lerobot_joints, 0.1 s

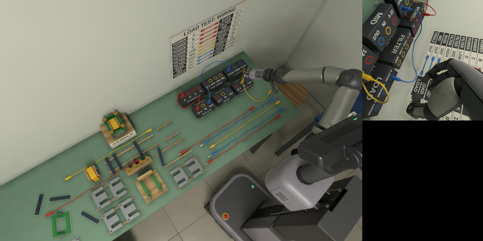R joints 160 52 -15 112 -37 13 -80, 525 -364 189, 55 -46 -70, 66 75 2, 14, tips 14 21 91, 15 58 91, 6 36 62, -9 34 55. Torso joints 797. Base. Camera 232 446 1329, 28 -28 -92, -69 -72 1
{"j1.pos": 159.7, "j2.pos": 52.2, "j3.pos": -14.6, "j4.pos": 112.1, "j5.pos": -36.7, "j6.pos": 12.6, "j7.pos": -79.7, "grip.pos": 17, "thumb_x.pos": 14.3, "thumb_y.pos": 20.9, "thumb_z.pos": 90.9, "index_x.pos": 14.5, "index_y.pos": 57.8, "index_z.pos": 91.5, "middle_x.pos": 5.6, "middle_y.pos": 36.4, "middle_z.pos": 61.9, "ring_x.pos": -8.8, "ring_y.pos": 34.0, "ring_z.pos": 55.5, "t1.pos": 796.7, "forward.pos": 0.0, "left.pos": 0.0, "turn_left.pos": 0.0}

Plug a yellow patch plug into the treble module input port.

{"j1.pos": 152.8, "j2.pos": 55.3, "j3.pos": -12.0, "j4.pos": 110.8, "j5.pos": -38.9, "j6.pos": 16.6, "j7.pos": -81.2, "grip.pos": 17, "thumb_x.pos": 14.3, "thumb_y.pos": 20.8, "thumb_z.pos": 90.9, "index_x.pos": 14.6, "index_y.pos": 57.9, "index_z.pos": 91.4, "middle_x.pos": 5.6, "middle_y.pos": 36.4, "middle_z.pos": 62.0, "ring_x.pos": -8.8, "ring_y.pos": 34.0, "ring_z.pos": 55.6, "t1.pos": 796.7, "forward.pos": -0.1, "left.pos": 0.0, "turn_left.pos": 0.0}
